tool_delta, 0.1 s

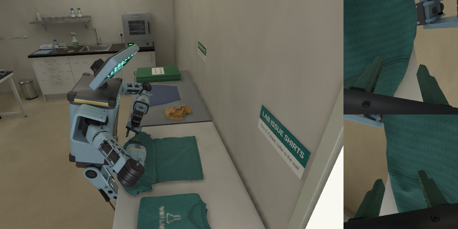R -316 981 998, -36 93 -4, 78 33 53, 54. L -345 982 1366, -36 93 -3, -88 -33 34, 55. Base. Camera 1042, -2 50 87, 100 3 0

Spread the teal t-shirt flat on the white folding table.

R491511457501499491506 L493487456500500510506 B500500500
